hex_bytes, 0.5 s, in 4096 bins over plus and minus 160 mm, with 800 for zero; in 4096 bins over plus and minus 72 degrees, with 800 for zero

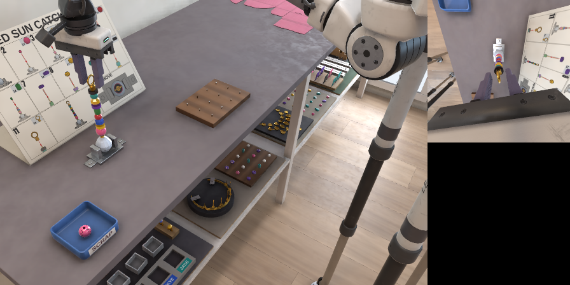R -258 480 766, 0 100 0, -93 0 36, 30. Camera 696, 2 65 76, 100 -3 0

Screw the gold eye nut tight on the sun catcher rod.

7977E35AE8008008009F7
